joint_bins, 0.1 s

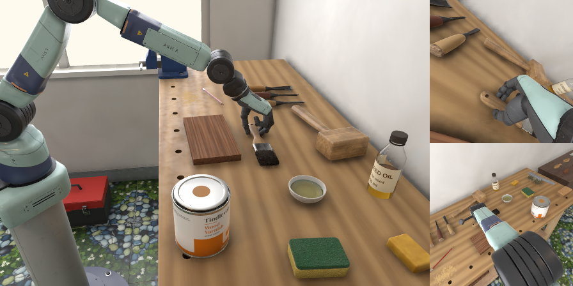R joints 47 40 -3 76 6 27 -6, 493 -513 15, -1 0 -100, 68 -73 0, 25, tips 15 25 125, 24 65 126, 7 64 126, -10 40 66, -22 39 60. Camera -278 -934 510, 68 51 -53, 60 -80 1

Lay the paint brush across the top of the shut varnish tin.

128 128 128 128 128 128 128 20 130 139 124 127 123 127 128 123 126 128 128 126 128 128 126
